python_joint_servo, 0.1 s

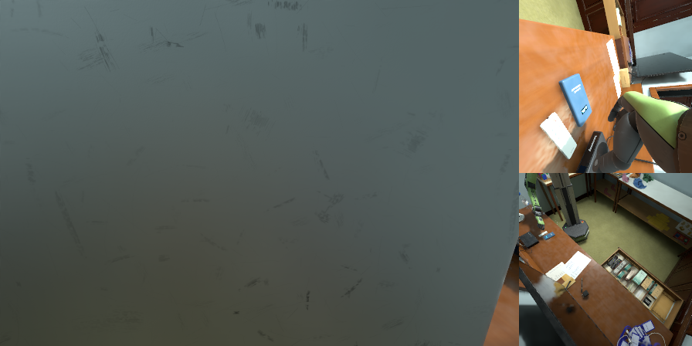R joints -12 36 83 -24 -11, 438 -487 821, 22 -63 -74, 94 33 0, 27, tips 16 18 106, 16 76 107, 6 44 74, -10 40 66. Torso joints 817. Base. Camera -274 -3 1226, 92 -5 -39, -5 -100 0
arm.servo_j([-0.217, 0.633, 1.446, -0.420, -0.185])
arm.gripper.move(0.027)
arm.move_thumb(0.016, 0.018, 0.106)
arm.move_index(0.016, 0.076, 0.107)
arm.move_middle(0.006, 0.044, 0.074)
arm.move_ring(-0.010, 0.040, 0.066)
torso.move(0.817)
base.move(0.000, 0.000, 0.000)

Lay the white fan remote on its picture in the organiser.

arm.servo_j([-0.189, 0.581, 1.322, -0.324, -0.228])
arm.gripper.move(0.028)
arm.move_thumb(0.016, 0.017, 0.106)
arm.move_middle(0.006, 0.044, 0.073)
arm.move_ring(-0.010, 0.040, 0.065)
